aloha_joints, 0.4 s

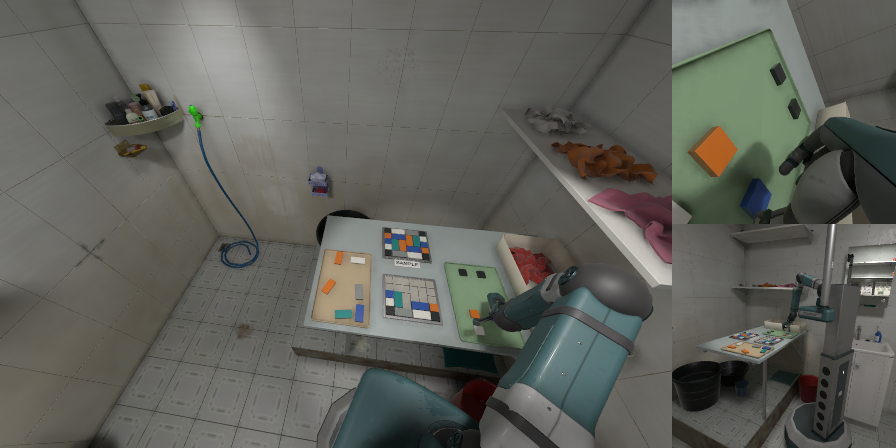R joints 15 64 104 -32 -40, 607 -161 906, 12 -43 -89, 96 26 0, 28, tips 15 18 125, 15 77 125, 7 44 74. Torso joints 840. Base. Camera 8 212 1790, 58 34 -74, 50 -86 0
[0.268, 1.116, 1.815, -0.564, -0.692, 0.29, 0.015, 0.018, 0.125, 0.015, 0.077, 0.125, 0.007, 0.044, 0.074, 0.840, 0.000, 0.000, 0.000]

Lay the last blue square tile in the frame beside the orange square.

[0.291, 1.148, 1.780, -0.580, -0.713, 0.29, 0.015, 0.018, 0.125, 0.015, 0.076, 0.125, 0.007, 0.044, 0.074, 0.840, 0.000, 0.000, 0.000]
